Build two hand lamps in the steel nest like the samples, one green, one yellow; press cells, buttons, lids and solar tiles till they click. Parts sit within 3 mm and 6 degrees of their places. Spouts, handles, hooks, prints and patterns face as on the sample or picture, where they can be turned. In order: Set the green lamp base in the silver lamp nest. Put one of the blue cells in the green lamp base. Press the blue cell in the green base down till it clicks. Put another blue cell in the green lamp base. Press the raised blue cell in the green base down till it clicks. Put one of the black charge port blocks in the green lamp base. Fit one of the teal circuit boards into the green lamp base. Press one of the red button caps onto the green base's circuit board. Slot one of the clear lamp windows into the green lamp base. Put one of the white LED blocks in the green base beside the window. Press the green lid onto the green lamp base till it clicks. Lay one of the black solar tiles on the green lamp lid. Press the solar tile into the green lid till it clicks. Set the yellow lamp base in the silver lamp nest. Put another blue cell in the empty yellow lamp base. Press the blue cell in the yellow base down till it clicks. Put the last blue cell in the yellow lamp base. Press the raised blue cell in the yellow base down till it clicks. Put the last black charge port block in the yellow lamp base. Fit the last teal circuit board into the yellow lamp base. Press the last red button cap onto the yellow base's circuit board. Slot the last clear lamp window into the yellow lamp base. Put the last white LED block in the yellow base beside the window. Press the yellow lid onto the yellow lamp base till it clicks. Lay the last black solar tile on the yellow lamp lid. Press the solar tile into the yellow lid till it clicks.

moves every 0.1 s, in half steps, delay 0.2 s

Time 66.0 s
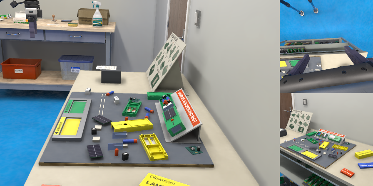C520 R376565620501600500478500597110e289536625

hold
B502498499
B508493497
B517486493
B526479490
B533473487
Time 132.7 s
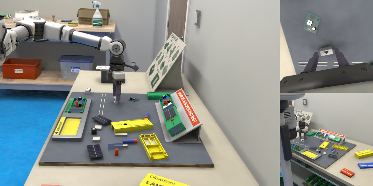C520 R481624575501600501528501404051e390549576

R500502500
R500500500500500500485
hold
hold
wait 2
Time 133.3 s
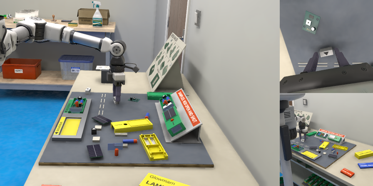C520 R481625575500600500527500404051e391549576

hold
hold
hold
R499474497500492500496
R492448493500482500500e487480500
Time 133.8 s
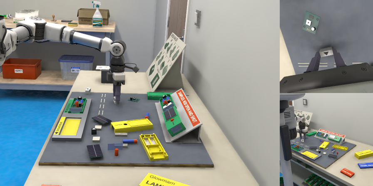C520 R481625575500600500527501404039e391549576

R477432480500462500500
R461432461500444500500
R445448445500434500500
R432470434500432500500
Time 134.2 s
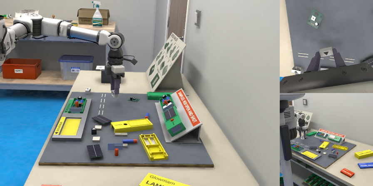C520 R478615572500600501545501411039e388546576

R425490428499430502500
R424498425499430502500
R424500425498430499500
R425502428498430499500e443482489
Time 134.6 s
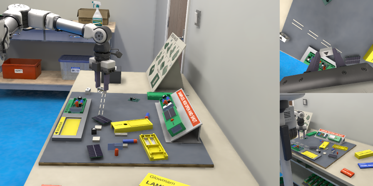C520 R464609558501600501582500443039e376537575

R429504431497432501500e453488488
R435510436499440502500
R448518448500456500500
R462526464500474500500
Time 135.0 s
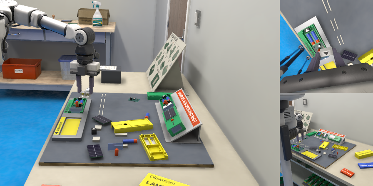C520 R449609544501600501599499488039e365533572

R481528481497488501500
R494526494
R500516500500500500500
R500506500
